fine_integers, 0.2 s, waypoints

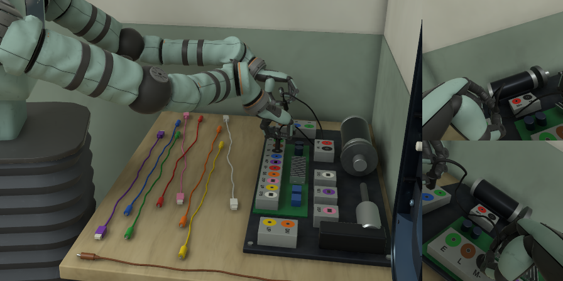R 607 81 906, 6 25 -97, 97 -25 0, 0, tips 15 31 89, 16 48 91, 5 37 62. L 652 202 952, 19 -56 -81, -95 9 -29, 3, tips 14 -27 91, 16 -47 92, 5 -38 53. Base. Camera 312 -1220 1484, 9 91 -40, 100 -10 1
60742,8146,90648,-23421,-18158,-3112,0,1527,3123,8920,1550,4829,9074,530,3681,6246,65155,20220,95151,17908,-21467,8470,260,1407,-2729,9071,1588,-4728,9241,534,-3770,5303,0,0,0

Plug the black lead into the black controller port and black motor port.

60698,8058,89593,-23433,-18137,-3046,12,1510,3242,8923,1591,4640,9059,529,3680,6190,65247,20224,95094,17907,-21456,8459,16,1722,-4575,7932,1921,-2923,7899,536,-3777,5303,6,3,0
